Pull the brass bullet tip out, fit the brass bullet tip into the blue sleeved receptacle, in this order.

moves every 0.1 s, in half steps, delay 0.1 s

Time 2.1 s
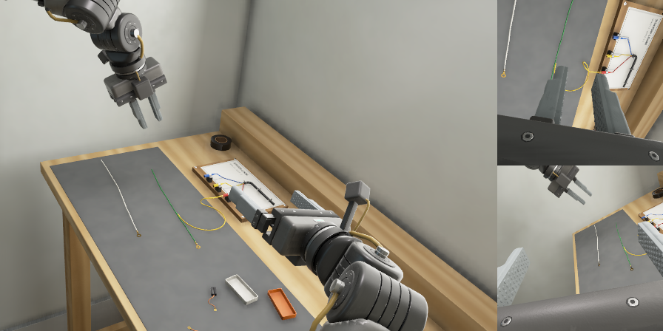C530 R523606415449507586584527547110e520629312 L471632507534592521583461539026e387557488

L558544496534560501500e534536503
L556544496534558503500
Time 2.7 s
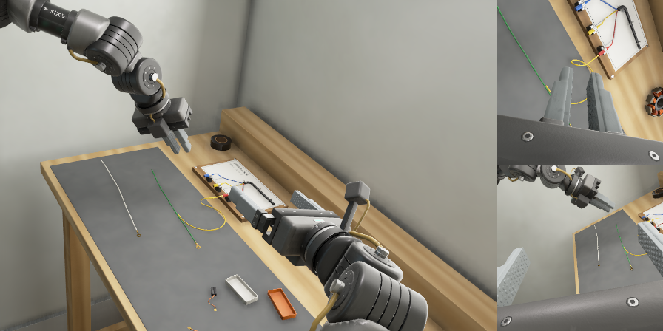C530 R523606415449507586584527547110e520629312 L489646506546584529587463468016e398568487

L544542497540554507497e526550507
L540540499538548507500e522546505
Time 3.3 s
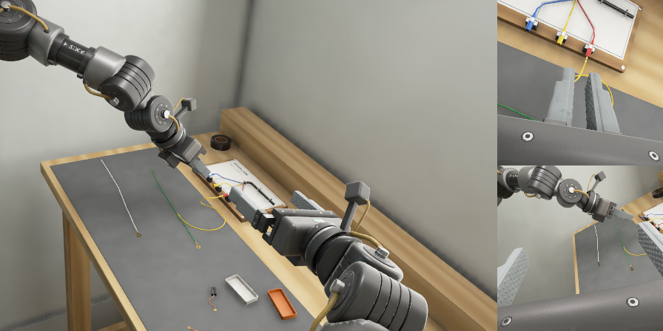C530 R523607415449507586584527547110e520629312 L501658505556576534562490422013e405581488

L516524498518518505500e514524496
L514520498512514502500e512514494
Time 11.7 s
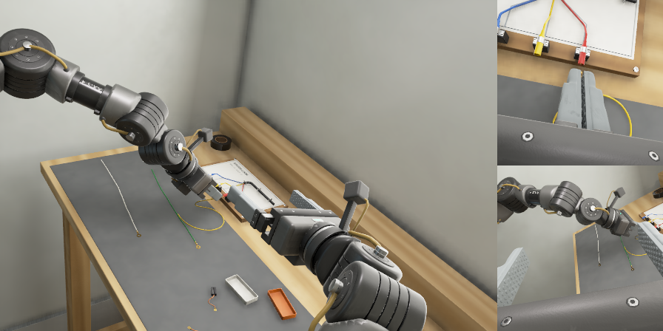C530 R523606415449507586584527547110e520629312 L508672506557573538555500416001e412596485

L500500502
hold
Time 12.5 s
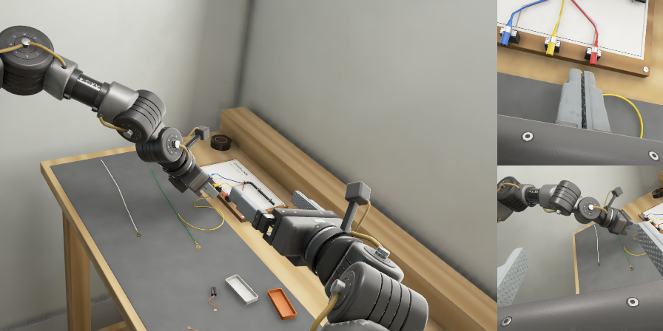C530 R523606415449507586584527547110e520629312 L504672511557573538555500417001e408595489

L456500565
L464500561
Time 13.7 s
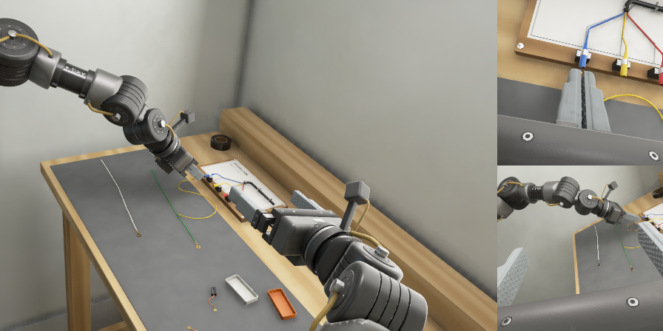C530 R523606415449507586584527547110e520629312 L497672526557573537554500416001e400596496

L510500504
L508500506
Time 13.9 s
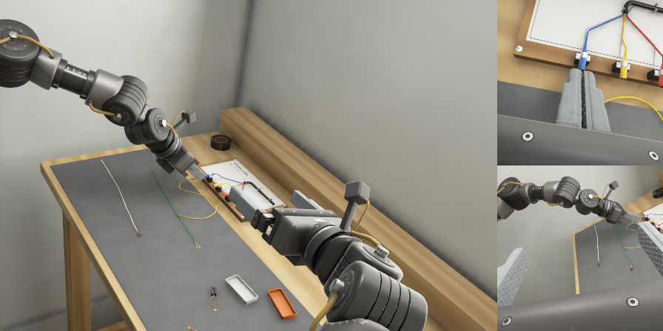C530 R523606415449507586584527547110e520629312 L498672527557573537554500416001e401597495

L510500506
L510500506
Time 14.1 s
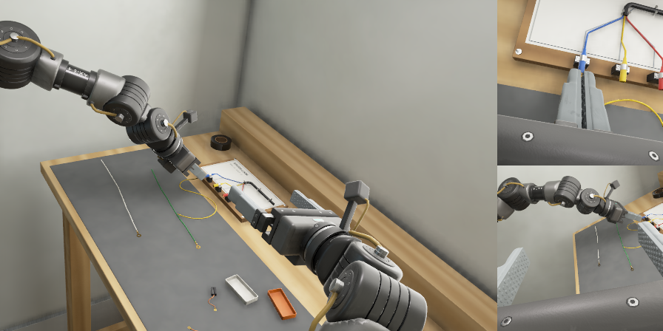C530 R523606415449507586584527547110e520629312 L498672527557573537554500416001e402597495

L510500506
hold
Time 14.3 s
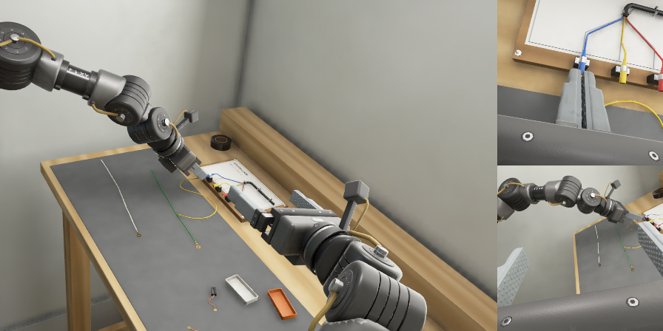C530 R523606415449507586584527547110e520629312 L498672527557574537554500416001e402597494

R502502502
hold
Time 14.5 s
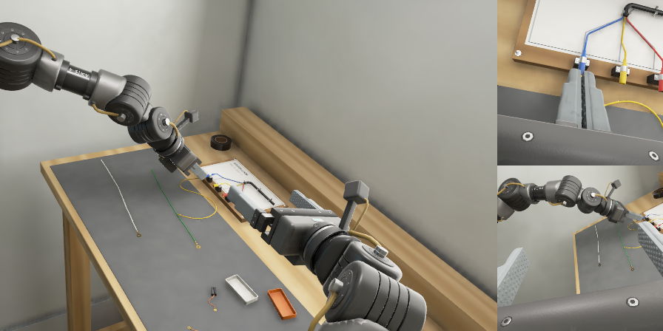C530 R523606415449507586584527547110e520629312 L499672527556574537554500416001e402597494

hold
L504500502
L502500500502500498513
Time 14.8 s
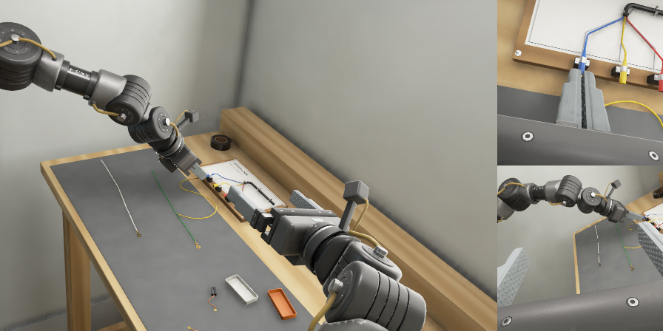C530 R523606415449507586584527547110e520629312 L499672527557574537554500416001e402597494

hold
hold
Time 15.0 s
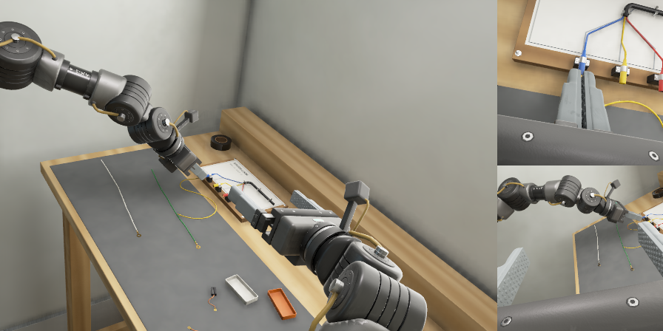C530 R523606416449507586584527547110e520629312 L499672527557574537554500416011e402597494

hold
hold
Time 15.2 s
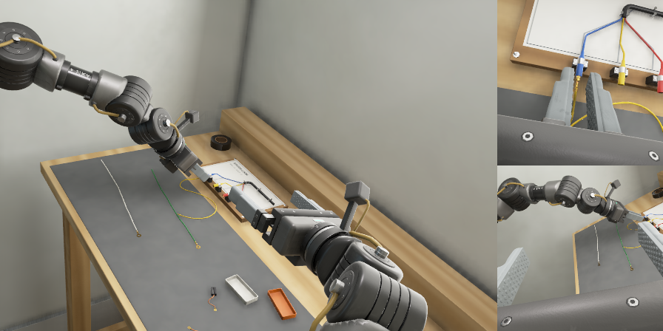C530 R523606415449507586584527547110e520629312 L499672527557573537554500416014e402597494

R500498500 L492504498494500510500
L484508494485500522500
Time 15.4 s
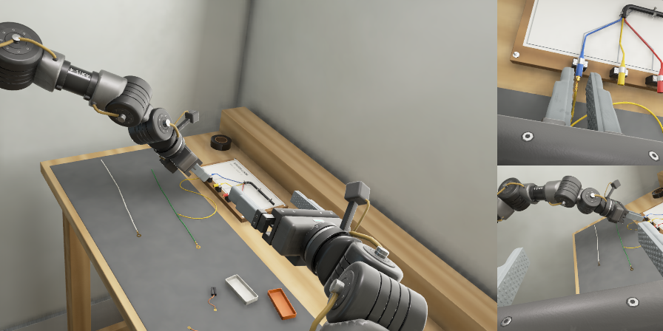C530 R523606415449507586584527547110e520629312 L498673527555575536554501416014e403597494

R500500500 L484508490481500527500
L482510487479498529500
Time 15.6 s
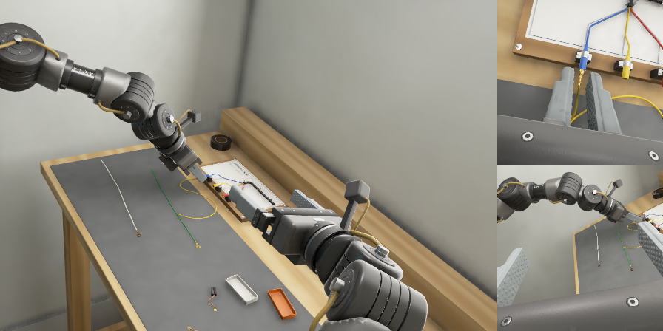C530 R523606416449507586584527547110e520629312 L497673526548582531554500416014e406597491

L484510490481498527500
L488508492485500522500
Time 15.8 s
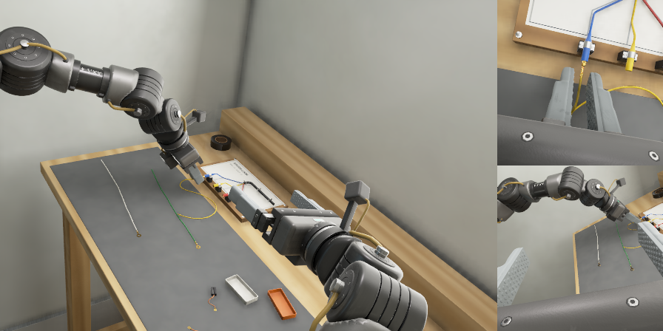C530 R523606415449507586584527547110e520629312 L495674525539589525555500416014e411597486

L494504496494500512500
hold
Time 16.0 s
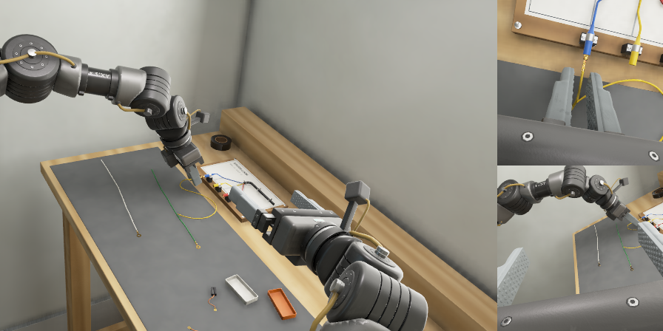C530 R523606415449507586584527547110e520629312 L494675524535591522554500416014e414599483

hold
L498498500
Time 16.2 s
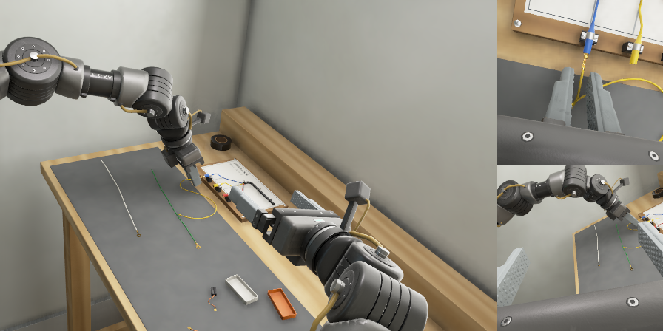C530 R523606415449507586584527547110e520629312 L494675524534591522555500416014e414599483

hold
L500500500500500500486
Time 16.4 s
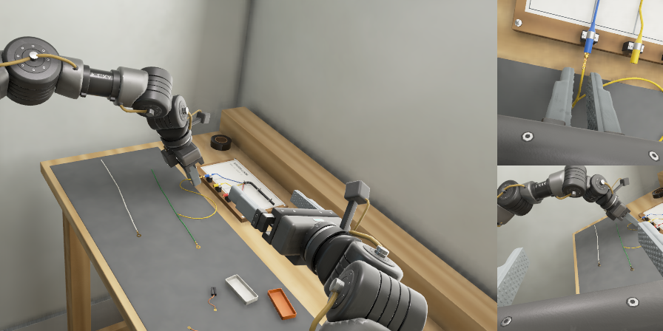C530 R523606416449507586584527547110e520629312 L494675524534591523555500416014e414598483

hold
hold
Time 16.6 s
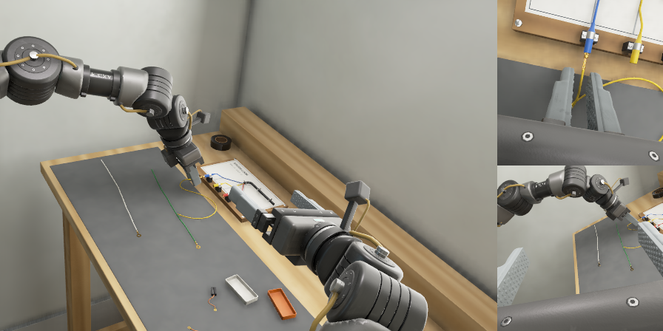C530 R523606415449507586584527547110e520629312 L494675524534591522555500416002e414599483

hold
L500498502
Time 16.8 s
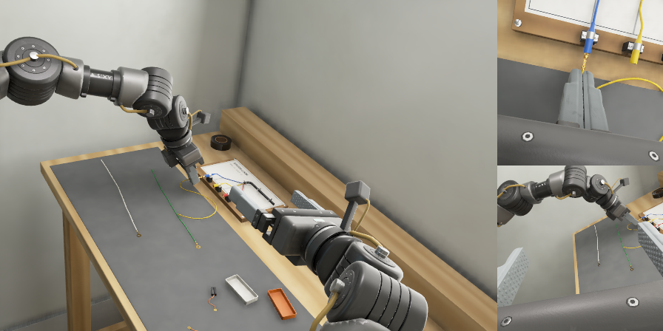C530 R523606415449507586584527547110e520629312 L494675524534591522555500416000e414599483

L504498504
L508500504
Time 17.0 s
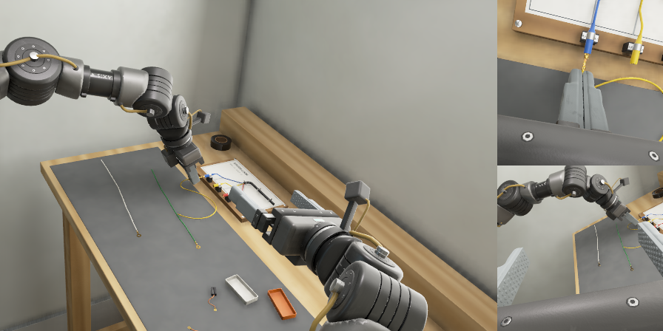C530 R523606415449507586584527547110e520629312 L494675525534591522555500416000e415599482

L510502506
L512502508
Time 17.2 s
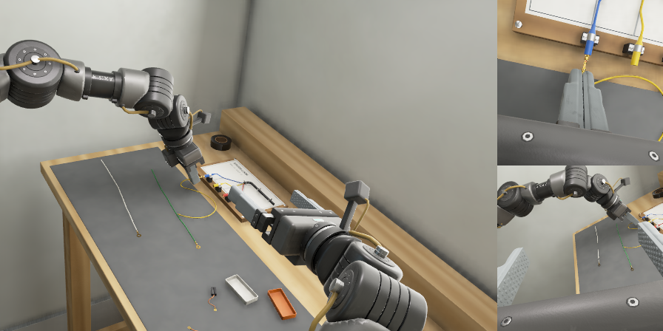C530 R523606415449507586584527547110e520629312 L495675525533592522555500416000e416600481

L516502510
R502502502 L518502511
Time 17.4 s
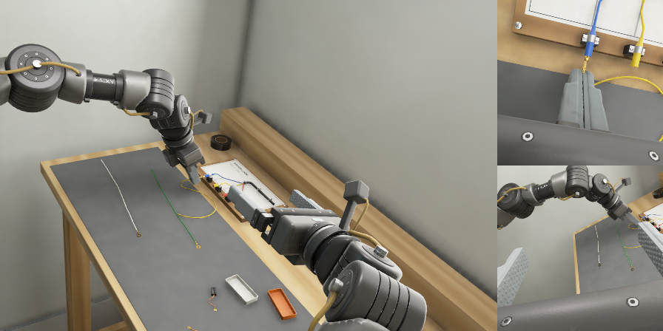C530 R522606415449507586584527547110e520629312 L495676525533592522555500416000e418602479

L520500513
L520498513
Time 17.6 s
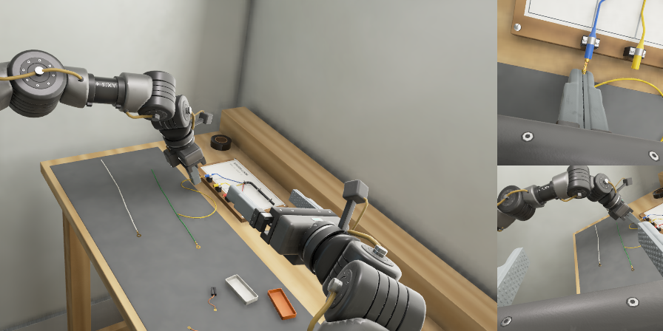C530 R522606415449507586584527547110e520629312 L495676525533592521555500416000e419603477

L522498515502500496500
L520500513
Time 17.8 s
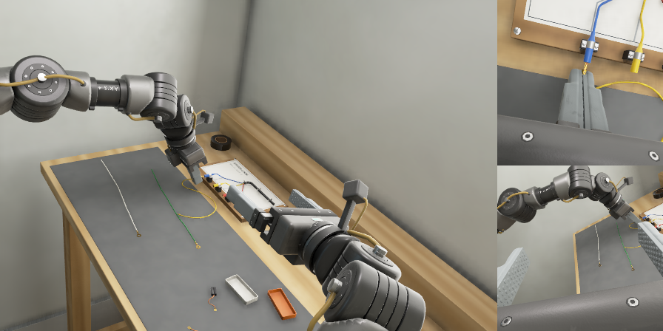C530 R522606415449507586584527547110e520629312 L496676526532592521555500416000e421605476

hold
L512500508
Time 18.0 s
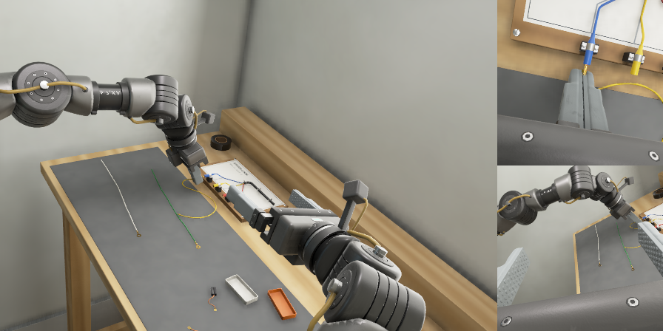C530 R522606415449507586584527547110e520629312 L496676526532592521555500416000e422607474

L502500504e483488522
L498498498
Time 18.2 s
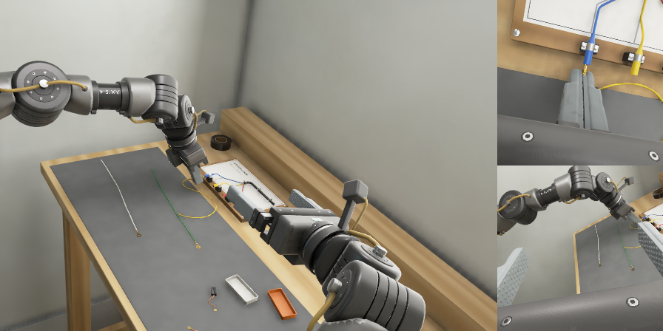C530 R523606415449507586584527547110e520629312 L496676526533592522555500416000e420605476

L494496494
L494496492
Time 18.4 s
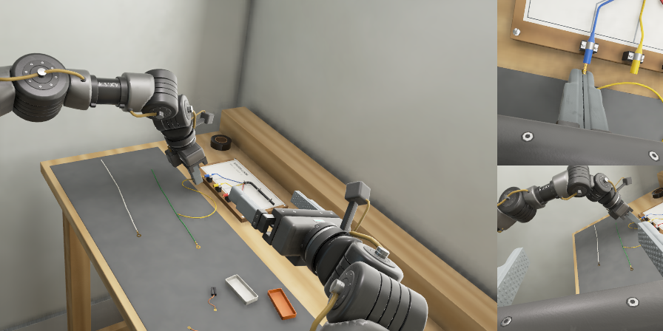C530 R523606415449507586584527547110e520629312 L496675525534592522555500416000e418603480

R498498498
R500500500 L498500500
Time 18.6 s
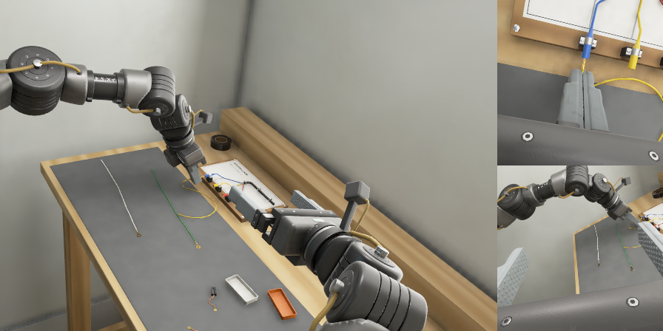C530 R523606415449507586584527547110e520629312 L495675525534591522555500416000e417602481

hold
L498500500
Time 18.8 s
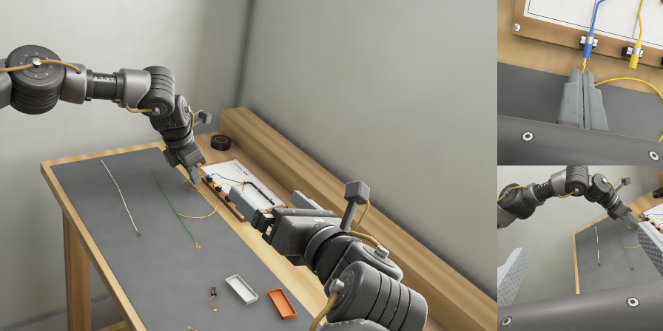C530 R523606415449507586584527547110e520629312 L495675525534591522555500416000e416602481

L500500500
hold
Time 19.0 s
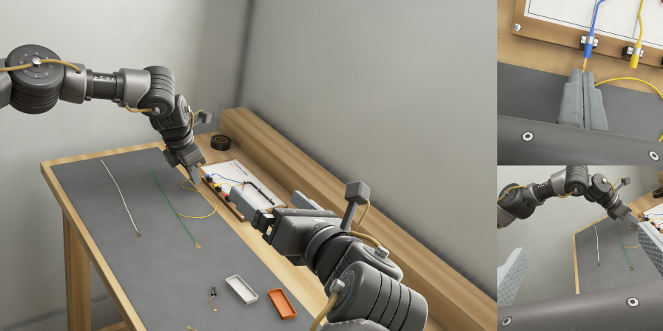C530 R523606415449507586584527547110e520629312 L495675525534591522555500416000e416602481

hold
L498502500500500500514
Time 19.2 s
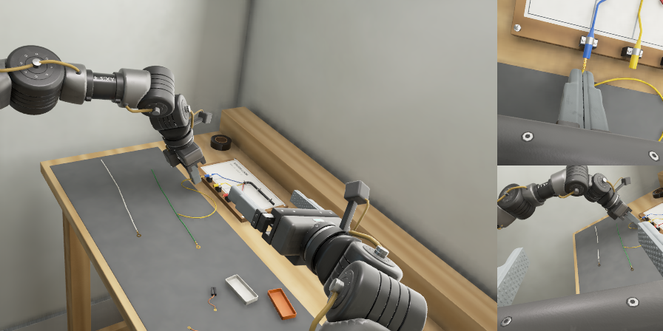C530 R523606415449507586584527547110e520629312 L495675525534591522555500416000e416602481

L498500500
hold
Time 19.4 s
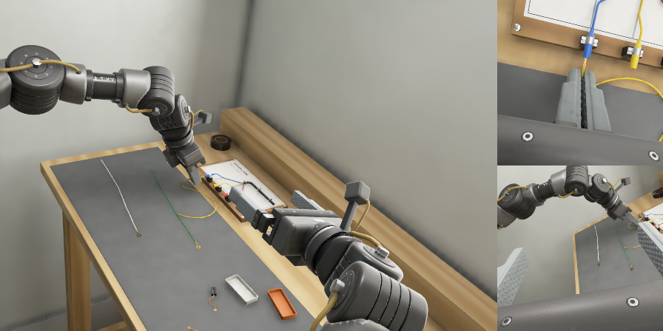C530 R523606415449507586584527547110e520629312 L495675525534591522555500416014e416602482

hold
L500498498
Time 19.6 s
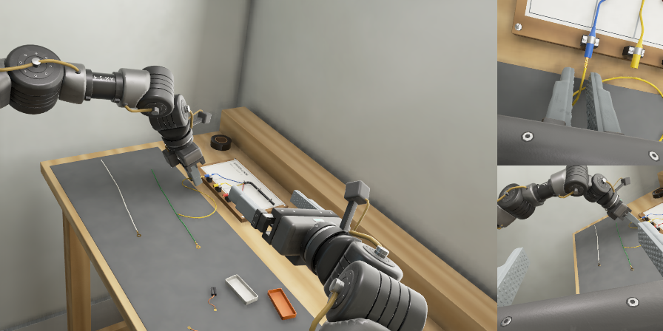C530 R523606415449507586584527547110e520629312 L495675525534591522555500416014e416602481

L498490498
L496478498500500500505
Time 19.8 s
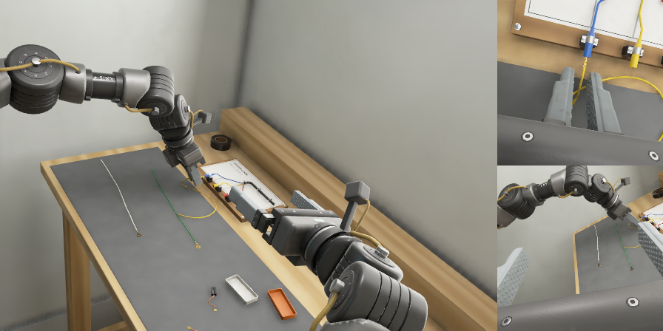C530 R523606415449507586584527547110e520629312 L495675525534591522555500416014e416601482

L490460496504500494500
L486446492508500488509
